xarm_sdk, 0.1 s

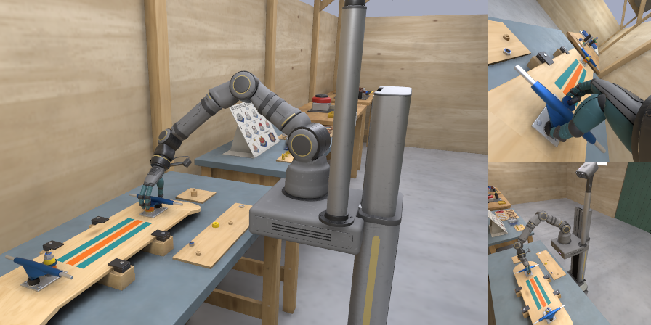R 512 167 85, 2 10 -99, 0 99 10, 62, tips 12 1 104, 20 76 105, 5 76 105. Base. Camera -192 1079 559, 38 -88 -29, -92 -40 1
arm.set_servo_cartesian([511.9, 166.5, 85.4, 174.1, 1.0, 179.8])
arm.set_gripper_position(652)
arm.move_thumb(12.2, 1.3, 103.9)
arm.move_index(20.3, 75.8, 105.2)
arm.move_middle(5.3, 75.8, 105.4)
base.move(0.0, 0.0, 0.0)

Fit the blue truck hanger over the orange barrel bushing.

arm.set_servo_cartesian([511.9, 166.2, 84.2, 173.8, 1.0, 179.8])
arm.set_gripper_position(705)
arm.move_thumb(12.2, -1.2, 103.9)
arm.move_index(20.3, 79.1, 105.2)
arm.move_middle(5.3, 79.1, 105.4)
